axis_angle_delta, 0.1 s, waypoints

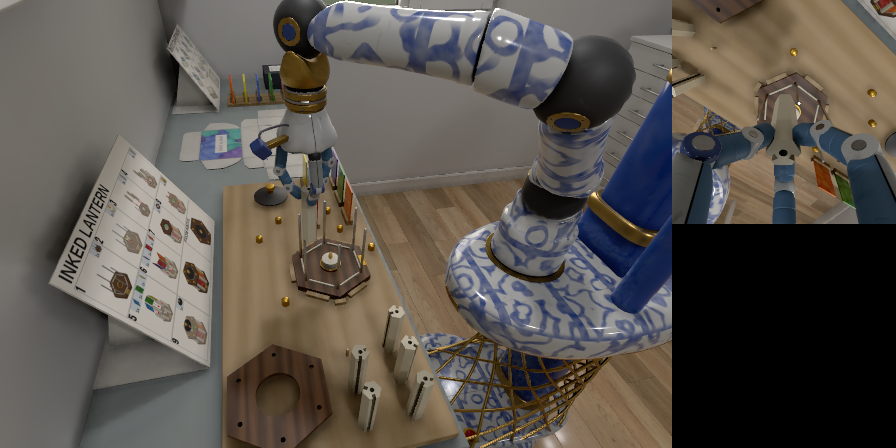R 517 -30 275, -1 2 -100, 14 -99 -2, 18, tips 0 -17 146, 14 8 146, -15 9 146. Base. Camera 584 487 639, -17 -75 -64, -98 19 3

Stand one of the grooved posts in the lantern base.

position: 0.6 -1.8 0.4; rotation: -0.01 -0.01 -1.00 3.7; gripper: 0.4; thumb: 0.0 2.0 -1.0; index: -2.5 -1.5 -1.7; middle: 2.5 -1.4 -1.7
base: 0.0 0.0 0.0
